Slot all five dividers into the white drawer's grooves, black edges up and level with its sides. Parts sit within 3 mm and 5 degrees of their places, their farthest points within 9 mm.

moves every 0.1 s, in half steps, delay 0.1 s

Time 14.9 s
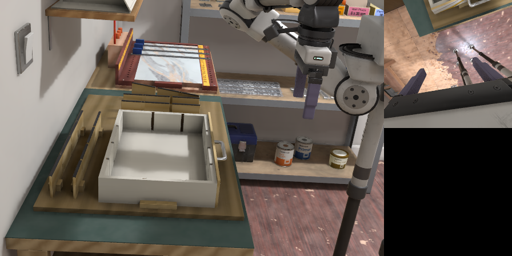C524 R563587478499600499505501600110e537554559

hold
B501502500
B503506500
B505513500
B508521500
B511528500
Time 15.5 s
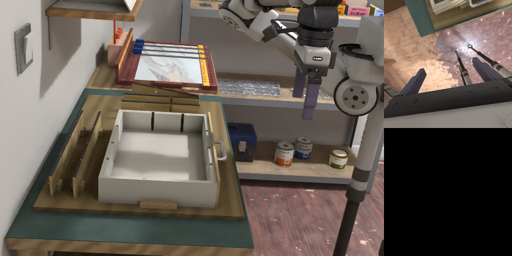C524 R562587476499600499505501600110e536554557

B513533500
B515537500
B516540501
B517542501
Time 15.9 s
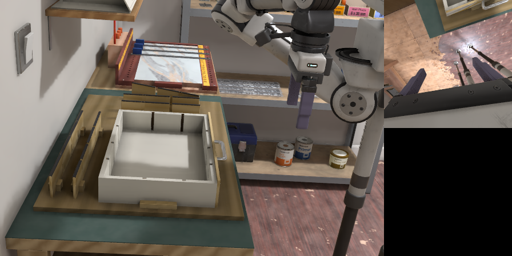C524 R557587464499600499505501600110e531554545

B517544501
B518544500
B517543500
B516540500
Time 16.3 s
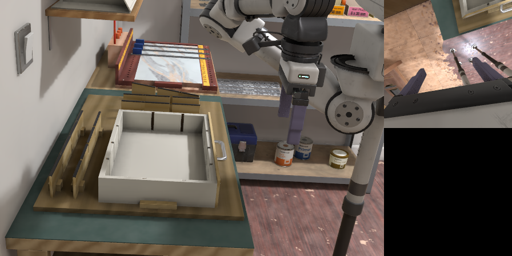C524 R549587446499600499505501600110e523554528

B515537500
B513532500
B511527500
B508521500
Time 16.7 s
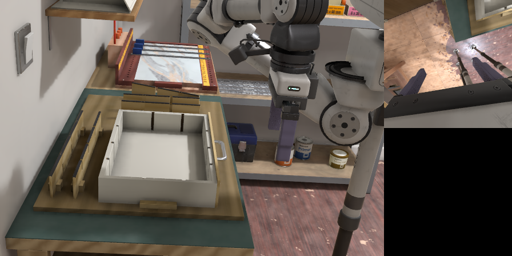C524 R542587431499600500505501600110e516554513

B506514500
B503507500
hold
hold
